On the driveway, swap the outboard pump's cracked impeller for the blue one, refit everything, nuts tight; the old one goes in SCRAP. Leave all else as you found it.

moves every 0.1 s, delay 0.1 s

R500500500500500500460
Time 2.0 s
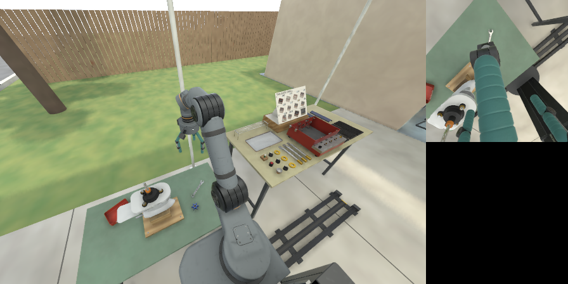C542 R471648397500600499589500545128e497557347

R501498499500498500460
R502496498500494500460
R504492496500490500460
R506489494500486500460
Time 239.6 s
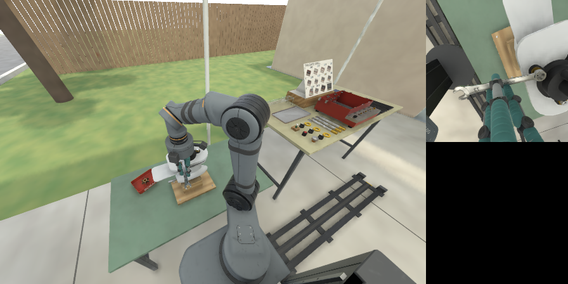C542 R470635346500600500427500568021e519545317

R499500500
R499500500
R499501499
hold
R500502500
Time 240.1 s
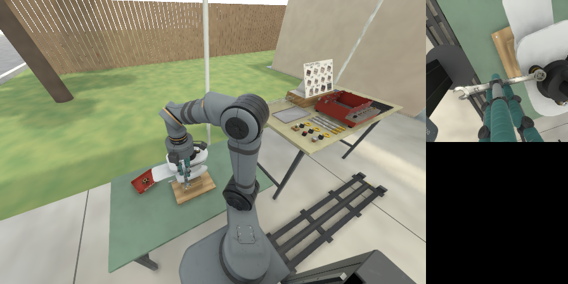C542 R470636346500600500427500568021e519545317

hold
hold
hold
R495500498500508500500
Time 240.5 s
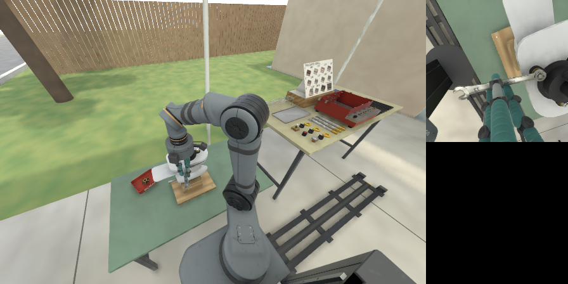C542 R470636346500600500427500568021e519545317

R489500497500516500500
R486500497500518500500
R486500498499518501500
R486500499499517501500
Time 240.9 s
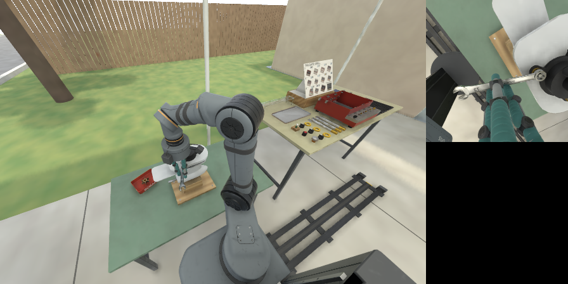C542 R465636345501600500447500585021e514545317

R485500499500518501500
R485500501500518501500
R485500502500518501500
R485500503500517501500
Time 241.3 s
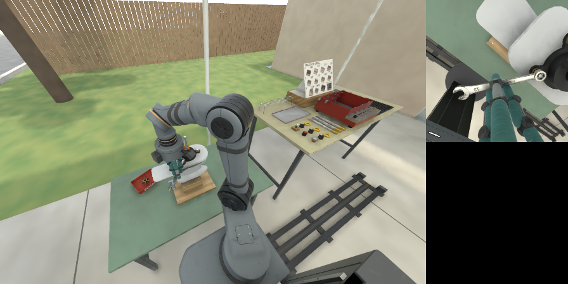C542 R459636345501600500473500596021e509546318

R484500504500517501500
R485500505500517502500
R485500507500517502500
R485500508500518501500
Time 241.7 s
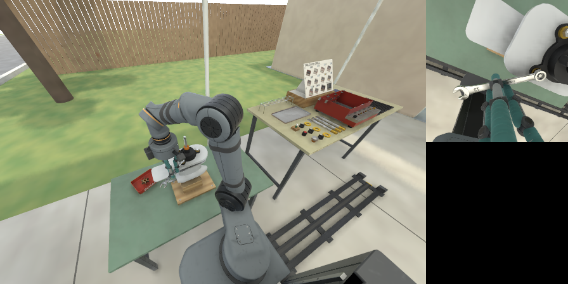C542 R454636347501600499501501600021e503547320

R485500510501518501500
R486500511501518502500
R487500512501518502500
R488500514501517502500
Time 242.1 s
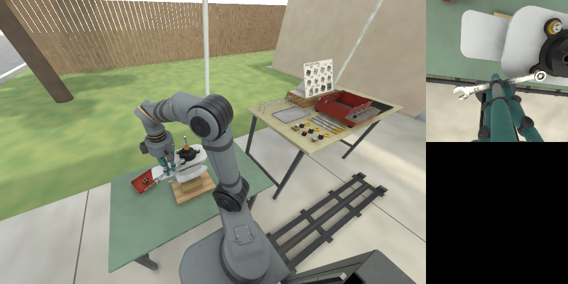C542 R450636350501600499526501597021e498548323

R488500516501518501500
R489500517502518501500
R491500519502518501500
R492500520502518501500
